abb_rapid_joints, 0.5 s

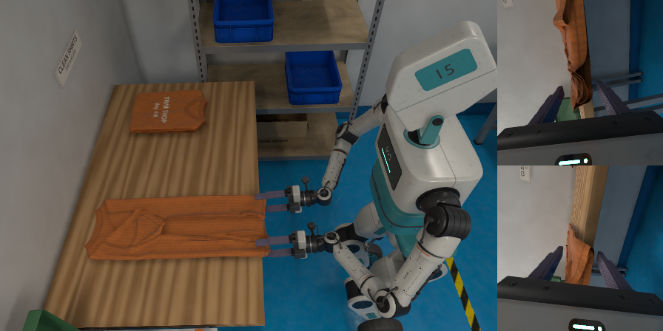R joints 20 27 -72 95 -60 -65 12, 539 -112 761, 99 -1 -14, -14 1 -99, 79. L joints 20 24 -72 92 -60 -64 10, 541 90 760, 99 -1 -14, -14 1 -99, 77. Torso joints 326. Base. Camera 579 793 2071, 0 -64 -76, -100 3 -2
T_ROB_R: MoveAbsJ [19.9,27.0,-72.0,94.5,-59.6,-64.6,11.5], vmax, fine, tool0;
T_ROB_R: g_MoveTo 78.9;
T_ROB_L: MoveAbsJ [20.2,24.2,-72.1,92.5,-60.3,-63.5,10.3], vmax, fine, tool0;
T_ROB_L: g_MoveTo 77.2;
Set_torso [326.1];
Set_base [0.0,0.0,0.0];

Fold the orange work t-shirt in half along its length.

T_ROB_R: MoveAbsJ [19.0,27.6,-72.0,96.4,-59.8,-65.5,10.7], vmax, fine, tool0;
T_ROB_R: g_MoveTo 73.9;
T_ROB_L: MoveAbsJ [19.9,25.0,-73.0,94.5,-60.2,-64.9,9.7], vmax, fine, tool0;
T_ROB_L: g_MoveTo 74.3;
